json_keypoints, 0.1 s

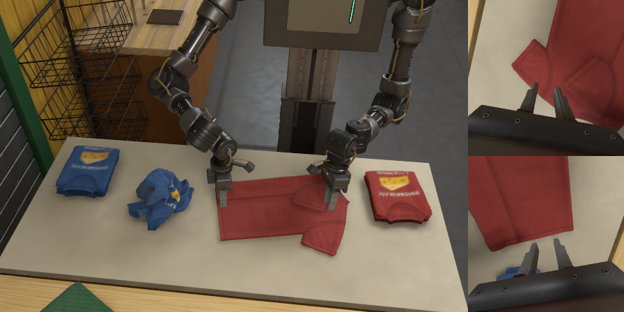R 476 -266 94, 14 1 -99, 96 25 13, 31. L 453 67 95, 25 -5 -97, -94 -25 -23, 31. Base. Camera 1431 -110 1205, -72 -9 -69, -12 99 0
{"right": {"points": [459.4, -267.0, 213.3, 451.5, -272.2, 91.0, 500.2, -259.7, 97.9]}, "left": {"points": [423.0, 72.7, 210.7, 429.6, 60.2, 88.9, 477.3, 72.9, 100.7]}, "base": [0.0, 0.0, 0.000]}

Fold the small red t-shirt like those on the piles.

{"right": {"points": [497.7, -258.5, 205.9, 483.4, -264.5, 84.2, 532.4, -252.0, 88.5]}, "left": {"points": [468.5, 66.1, 203.7, 471.4, 58.5, 81.3, 519.4, 71.2, 92.2]}, "base": [0.1, 0.0, 0.000]}
